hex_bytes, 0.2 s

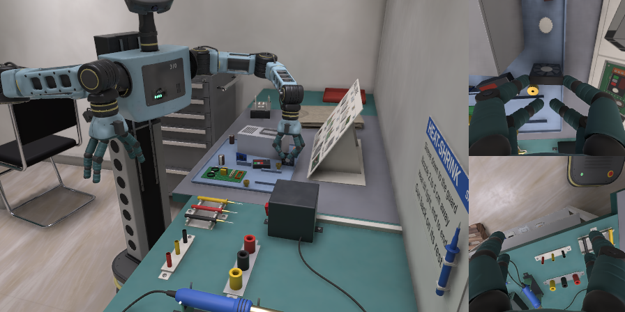R -303 383 791, 0 100 0, 60 0 80, 112, tips 19 -66 131, 19 66 131, -19 66 131, -19 -66 131. L 182 546 1188, -5 99 -14, 93 0 -38, 41, tips 18 28 131, 19 -30 131, -19 -12 127, -19 12 127. Base. Camera 602, -1 42 91, 100 2 0

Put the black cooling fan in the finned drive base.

8008008008008008000008008008008008008008008008008008008007EB7FC776800800800C3380083580E8007AF8158007BE811800844811800800800
